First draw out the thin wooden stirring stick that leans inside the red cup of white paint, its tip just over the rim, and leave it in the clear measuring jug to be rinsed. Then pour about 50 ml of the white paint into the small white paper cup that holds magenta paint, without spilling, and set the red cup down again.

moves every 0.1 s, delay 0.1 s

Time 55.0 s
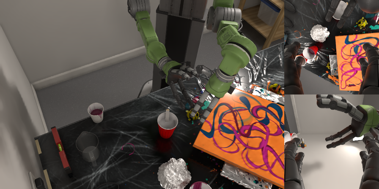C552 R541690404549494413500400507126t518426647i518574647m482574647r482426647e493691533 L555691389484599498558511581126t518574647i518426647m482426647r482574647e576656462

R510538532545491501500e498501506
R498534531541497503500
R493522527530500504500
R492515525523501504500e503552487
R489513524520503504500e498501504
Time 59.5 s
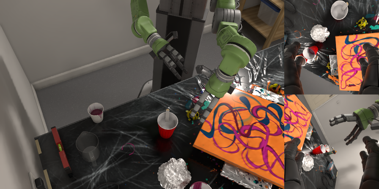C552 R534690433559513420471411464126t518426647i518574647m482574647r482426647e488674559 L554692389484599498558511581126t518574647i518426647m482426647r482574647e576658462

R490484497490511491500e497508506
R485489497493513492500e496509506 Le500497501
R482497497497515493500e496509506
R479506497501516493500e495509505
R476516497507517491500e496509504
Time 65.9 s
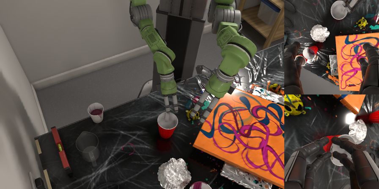C552 R531752425519586453497452412002t518489647i518507647m482508647r482493647e495699528 L555692389484599498558511581126t518574647i518426647m482426647r482574647e576658462

Rt500506499m500500499r500501499
Rt500502499i500497498m500495498r500504498
Rt500505497i500491496m500489496r500510496
Rt500502498i500494497m500492497r500507497
Rr500506498
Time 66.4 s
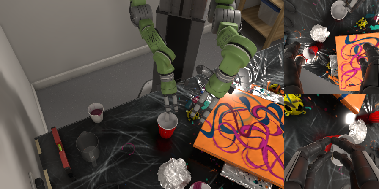C552 R531752425519586453497452412000t518492646i518505646m482508647r482494647e495699528 L555692389484599498558511581126t518574647i518426647m482426647r482574647e576658462

R500497501i500495498
R500490504
R500482507
R500475508
R501468507
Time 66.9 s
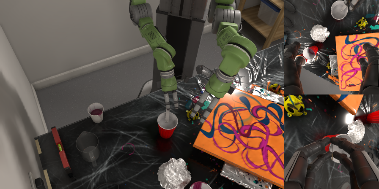C552 R531747427519586452497452412000t518492646i518504646m482508647r482494647e495698529 L555692389484599498558511581126t518574647i518426647m482426647r482574647e576658462

R500463506
R500460505i500496498
R500459504
R500461504
R500464503t500502499
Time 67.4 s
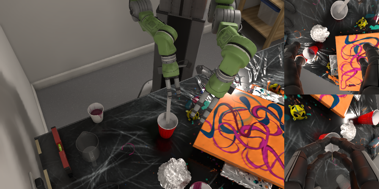C552 R532727429519586452497452412000t518492646i518504646m482508647r482494647e495693530 L555692389484599498558511581126t518574647i518426647m482426647r482574647e576658462

R501470503
R500483503
hold
hold
hold
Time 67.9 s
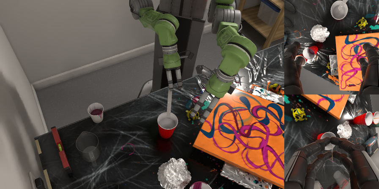C552 R532717430519586453497452412000t518491646i518504646m482508647r482494647e496689528 L555692389484599498558511581126t518574647i518426647m482426647r482574647e576658462

R500499501
R500499501
hold
hold
hold
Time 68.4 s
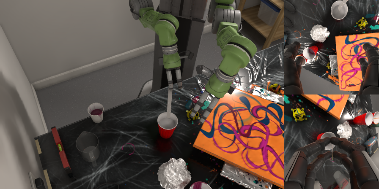C552 R532717430519586453497452412000t518491646i518504646m482508647r482494647e496689528 L555692389484599498558511581126t518574647i518426647m482426647r482574647e576658462

hold
hold
hold
hold
hold
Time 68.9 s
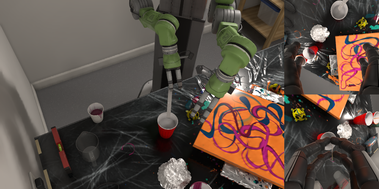C552 R532717430519586453497452412000t518491646i518504646m482508647r482494647e496689528 L555692389484599498558511581126t518574647i518426647m482426647r482574647e576658462

hold
hold
hold
hold
hold
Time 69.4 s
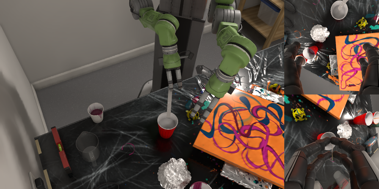C552 R532717430519586453497452412000t518491646i518504646m482508647r482494647e496689528 L555692389484599498558511581126t518574647i518426647m482426647r482574647e576658462

hold
hold
hold
hold
R485499495500502500500
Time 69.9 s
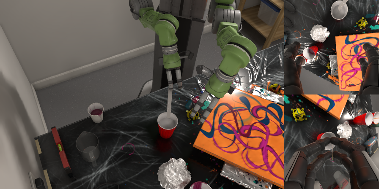C552 R532717430519586453497452412000t518491646i518504646m482508647r482494647e496689528 L555692389484599498558511581126t518574647i518426647m482426647r482574647e576658462

R470498488501505500500
R460497484501507500500i500497498
R455497482501508500500
R453498481501509500500
R451497480500510500500
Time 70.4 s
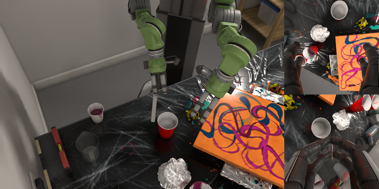C552 R513716421514587453487454412000t518491646i518505646m482508647r482494647e494688524 L554692389484599498558511581126t518574647i518426647m482426647r482574647e576658462

R451497480500510500500
R451497480501509500500
R451497479501509501500
R451497479500510501500
R451496480500510500500
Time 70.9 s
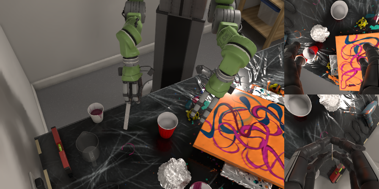C552 R486715409506588453471456415000t518492646i518505646m482508647r482494647e488684513 L554692389484599498558511581126t518574647i518426647m482426647r482574647e576658462

R451496480500509500500i500496499
R451496480500509500500
R452498480501510501500e482492473
R454504481501509501500
R459512483500508500500
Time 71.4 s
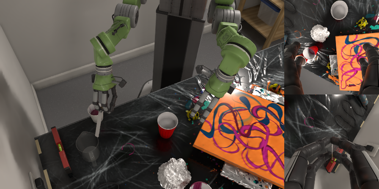C552 R459714397498589454457458420000t518491646i518504646m482508647r482494647e479679500 L554692389484599498558511581126t518574647i518426647m482426647r482574647e576658462

R475528489499505500500
R491545496499502501500
R500552500
R502550501
R502545501
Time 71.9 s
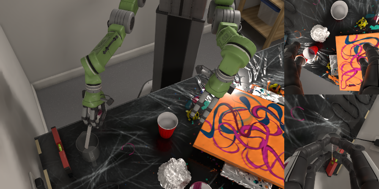C552 R450734393496589455452459423000t518491646i518504646m482508647r482494647e475683495 L554692389484599498558511581126t518574647i518426647m482426647r482574647e576658462

R501537501
R501528500
R501519500
R501510502
hold
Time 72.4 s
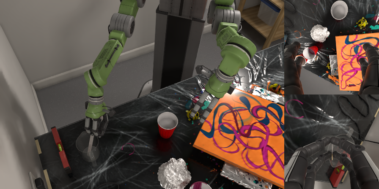C552 R449751392496589454452458423000t518491646i518504646m482508647r482494647e475689495 L554692389484599498558511581126t518574647i518426647m482426647r482574647e576658462

hold
R501499501
hold
hold
R501499501
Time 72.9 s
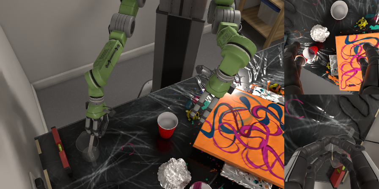C552 R450751393496589454452458423000t518491646i518504646m482508647r482494647e475689495 L554692389484599498558511581126t518574647i518426647m482426647r482574647e576658462

hold
hold
hold
hold
hold
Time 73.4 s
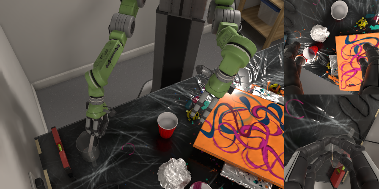C552 R450751393496589454452458423000t518491646i518504646m482508647r482494647e475689495 L554692389484599498558511581126t518574647i518426647m482426647r482574647e576658462

hold
hold
hold
hold
hold
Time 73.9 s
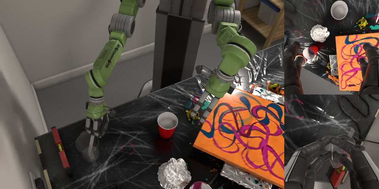C552 R450751392496589454452458423000t518491646i518504646m482508647r482494647e475689495 L554692389484599498558511581126t518574647i518426647m482426647r482574647e576658462

hold
hold
hold
hold
hold
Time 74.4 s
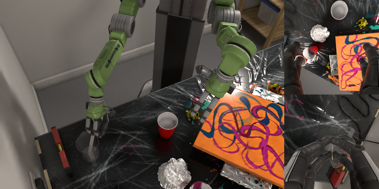C552 R450751393496589454452458423000t518491646i518504646m482508647r482494647e475689495 L554692389484599498558511581126t518574647i518426647m482426647r482574647e576658462

hold
hold
hold
hold
hold
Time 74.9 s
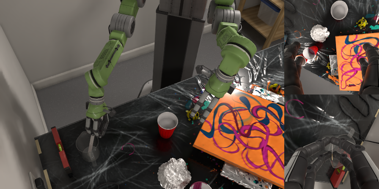C552 R450751393496589454452458423000t518491646i518504646m482508647r482494647e475689495 L554692389484599498558511581126t518574647i518426647m482426647r482574647e576658462

hold
hold
hold
hold
hold
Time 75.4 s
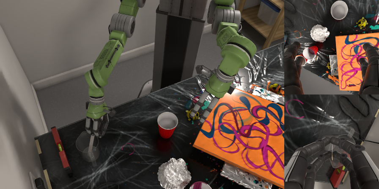C552 R450751393496589454452458423000t518491646i518504646m482508647r482494647e475689495 L554692389484599498558511581126t518574647i518426647m482426647r482574647e576658462

hold
hold
Ri500497498
hold
hold
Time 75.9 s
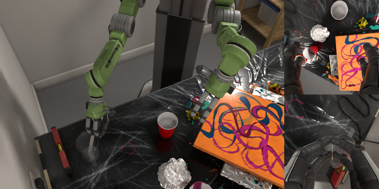C552 R450751393496589454452458423000t518491646i518504646m482508647r482494647e475689495 L554692389484599498558511581126t518574647i518426647m482426647r482574647e576658462

Rt500502499
hold
hold
hold
hold
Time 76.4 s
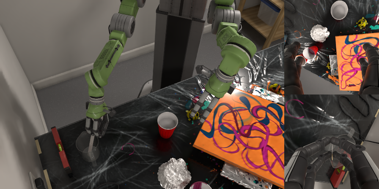C552 R450751393496589454452458423000t518492646i518505646m482508647r482494647e475689495 L554692389484599498558511581126t518574647i518426647m482426647r482574647e576658462

hold
hold
hold
hold
hold
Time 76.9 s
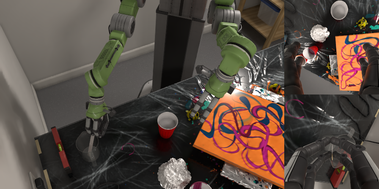C552 R450751393496589454452458423000t518492646i518505646m482508647r482494647e475689495 L554692389484599498558511581126t518574647i518426647m482426647r482574647e576658462

Ri500496499
hold
hold
hold
hold
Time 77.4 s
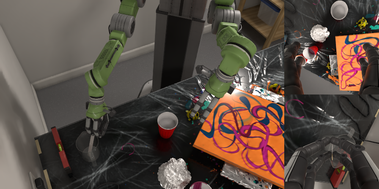C552 R450751393496589454452458423000t518491646i518504646m482508647r482494647e475689495 L554692389484599498558511581126t518574647i518426647m482426647r482574647e576658462

hold
hold
hold
hold
hold
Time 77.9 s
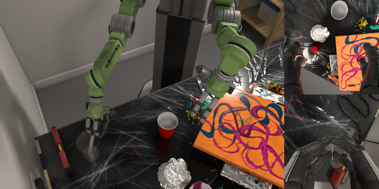C552 R450751393496589454452458423000t518491646i518504646m482508647r482494647e475689495 L554692389484599498558511581126t518574647i518426647m482426647r482574647e576658462

Rt500501499i500498499m500495498r500505498
Rt500485504i500515504m500511503r500488503
Rt500462505i500543505m500539504r500459504
Rt500450501i500555502m500549502r500444500
Rt500460498i500550497m500548497r500451497
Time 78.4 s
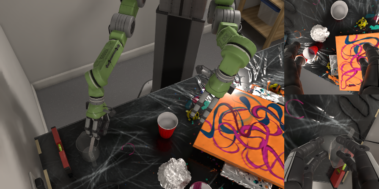C552 R450751393496589454452458423063t518458651i518537652m482537652r482463652e475689495 L554692389484599498558511581126t518574647i518426647m482426647r482574647e576658462

Rt500474496
Rt500488497i500514496r500487497
Rt500495498i500504498
hold
hold
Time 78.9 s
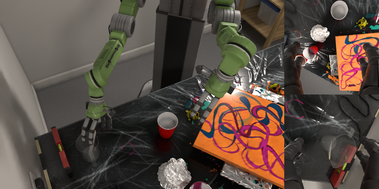C552 R450751393496589454452458423117t518433646i518566647m482566647r482434647e475689495 L554692389484599498558511581126t518574647i518426647m482426647r482574647e576658462

Rt500501500
hold
hold
hold
R501497501
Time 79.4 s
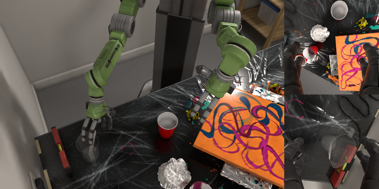C552 R450751393496589454452458423116t518434646i518566647m482566647r482434647e475689495 L554692389484599498558511581126t518574647i518426647m482426647r482574647e576658462

R502489503
R504480506
R506472509
R510471512499500498500
R523483518498500492500
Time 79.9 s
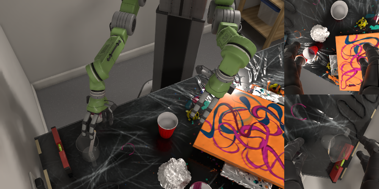C552 R452741395496588454452457423116t518434646i518566647m482566647r482434647e476688498 L554692389484599498558511581126t518574647i518426647m482426647r482574647e576658462

R534498523496501487500
R537508524495501485500
R537511523494500484500
R534511521494500483500
R531511519494500482500
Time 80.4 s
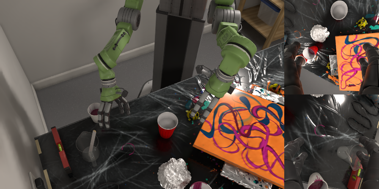C552 R471742406516583446442464427116t518434646i518566647m482566647r482434647e481693513 L554692389484599498558511581126t518574647i518426647m482426647r482574647e576658462

R529511518495500482500
R529511519495500482500
R529510519495500482500
R530510518496499482500
R531511519497498482500
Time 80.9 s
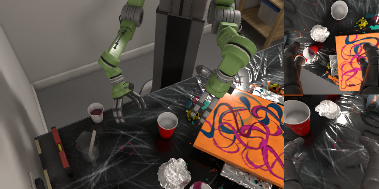C552 R489748417543567439431480430116t518434646i518566647m482566647r482434647e485700529 L554692389484599498558511581126t518574647i518426647m482426647r482574647e576658462

R532511520497498482500
R533511520497499483500
R532511520497499486500
R529510518498498488500
R523508514498499490500
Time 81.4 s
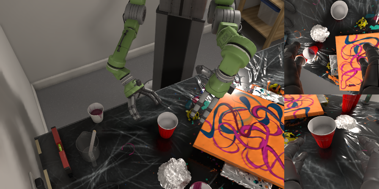C552 R505753426559551438429496429116t518434646i518566647m482566647r482434647e488703537 L554692389484599498558511581126t518574647i518426647m482426647r482574647e576658462

R513504508
R504501504
hold
hold
R507506493t500503500i500497500m500497500r500502500
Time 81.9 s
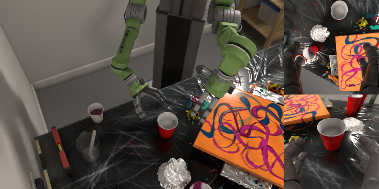C552 R510755429563546437429500429116t518434646i518566647m482566647r482434647e489705541 L554692389484599498558511581126t518574647i518426647m482426647r482574647e575658462

R515513485500499499500t500505500i500495500m500496500r500504500
R520518481i500495500m500496500
R522520478t500503500i500496500m500496500r500504500
R522519479t500502500i500497500m500497500r500504500
R520517481t500502500
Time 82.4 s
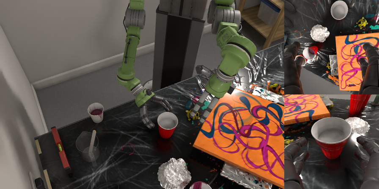C552 R519763419564545438430501428105t518440646i518560647m482561647r482439647e488707531 L554692389484599498558511581126t518574647i518426647m482426647r482574647e575658462

R516514486t500501501i500494501m500495501r500505501
R512510490t500499500i500499500m500499500r500501500
R507505495t500502500i500495500m500496500r500504500
Rt500507501i500490501m500490501r500510501
Rt500501500i500502500m500501500r500498500
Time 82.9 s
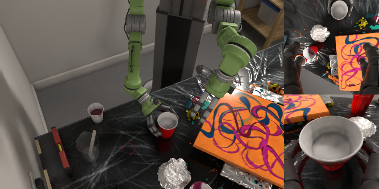C552 R526769413564545438430500428098t518442647i518555647m482557647r482444647e489708522 L555692389484599498558511581126t518574647i518426647m482426647r482574647e576658462

Rm500504499r500496499
Rt500496499
hold
Rt500506500i500497500m500496500r500504500
Rt500508500m500495500r500505500
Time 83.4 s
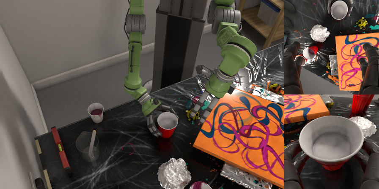C552 R526769413564545438430500428101t518441647i518558647m482559646r482442647e489708522 L554692389484599498558511581126t518574647i518426647m482426647r482574647e576658462

Rm500494500r500505500
Rt500502500i500496500m500495500r500505500
Rm500495500r500505500
Ri500496499m500495500r500505500
Rt500502500i500496500m500495500r500505500
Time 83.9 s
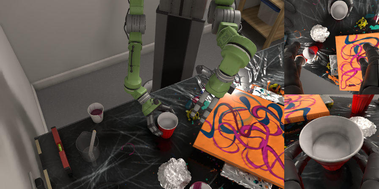C552 R526769413564545438430500428088t518448647i518552647m482550646r482450647e489708522 L554692389484599498558511581126t518574647i518426647m482426647r482574647e576658462

Rt500503500i500496500m500495500r500505500
Rt500504500i500495500m500495500r500505500
Rt500503500i500495500m500495500r500505500
Rt500503500i500495500m500495500r500505500
Rt500503500i500495500m500495500r500505500
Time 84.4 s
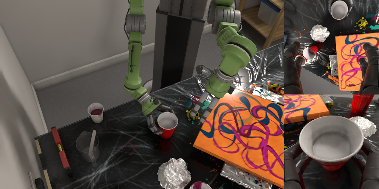C552 R526769413564545438430500428078t518452647i518546647m482544646r482456647e489708522 L554692389484599498558511581126t518574647i518426647m482426647r482574647e576658462

Rt500504500i500500499m500495500r500505500
Rt500504500i500501500m500499500r500501500
Rt500499500i500499500m500499500r500501500
Rt500503500i500491500m500493500r500507500
Rt500505500i500489500m500489499r500510499
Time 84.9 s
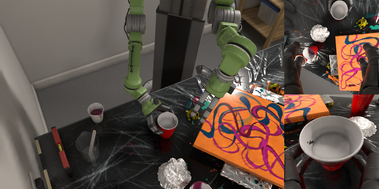C552 R526769413564545438430500428075t518455647i518546647m482542646r482458647e489708522 L555692389484599498558511581126t518574647i518426647m482426647r482574647e576658462

Rm500490499
hold
hold
hold
R500491501
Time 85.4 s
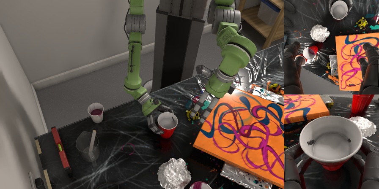C552 R526769413564545438430500428071t518456647i518543647m482540646r482460646e489708522 L554692389484599498558511581126t518574647i518426647m482426647r482574647e576658462

R499482502
R494475504500501499500
R487475509501502499500
R476483515502504498500
R467493521503505497500
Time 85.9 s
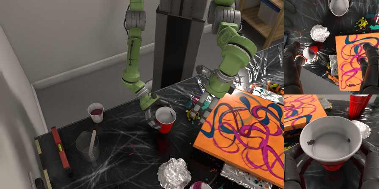C552 R522759415563546437428502430071t518456647i518543647m482539646r482460646e489706527 L555692389484599498558511581126t518574647i518426647m482426647r482574647e576658462

R463498524504506496500
R462499523504506496500
R461499523503506497500
R461499523503506497500
R462499523504506496500
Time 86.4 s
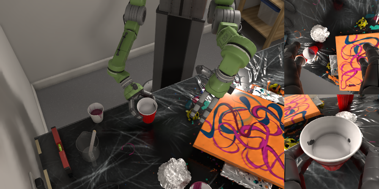C552 R501759428558547433421511439070t518456647i518543647m482539646r482460646e488705538 L554692389484599498558511581126t518574647i518426647m482426647r482574647e576658462

R462500523504506497500
R462500523504506497500
R462500524504506497500
R462499523504506497500
R462499523504506497500
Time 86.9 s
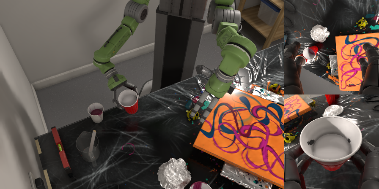C552 R480759440554548431416521450070t518456647i518543647m482539646r482460646e489704543 L554692389484599498558511581126t518574647i518426647m482426647r482574647e576658462

R461499523504506496500
R463499521505506495500
R469497512508504493500t500506499i500490499m500490499r500510499
R478495502510502490500
R484494495510501489500
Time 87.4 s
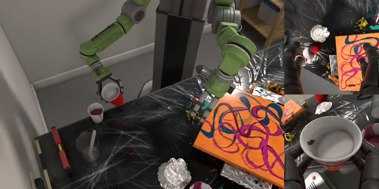C552 R462759449553550431415535461070t518457647i518543647m482539646r482460646e486703541 L554692389484599498558511581126t518574647i518426647m482426647r482574647e576658462

R489495493509500490500
R492495493508500491500
R494495495506500493500
R497496498503500496500
hold
